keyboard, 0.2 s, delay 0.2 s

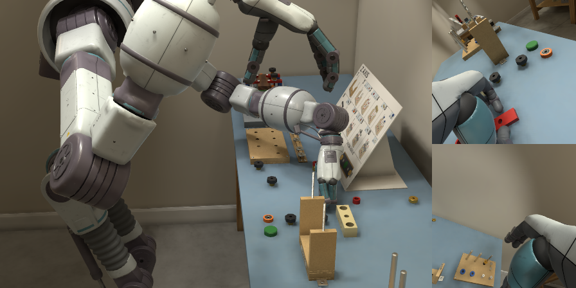R 119 345 1015, 1 100 1, 97 -1 -24, 119, tips 21 -14 152, 30 130 154, 6 130 155. L 286 898 1491, -1 100 0, 5 0 100, 15, tips 24 -33 133, 26 -83 134, 9 -54 93. Base. Camera 1696, -1 42 91, 100 3 0

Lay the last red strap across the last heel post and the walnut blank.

L> x8 index 1 3 0
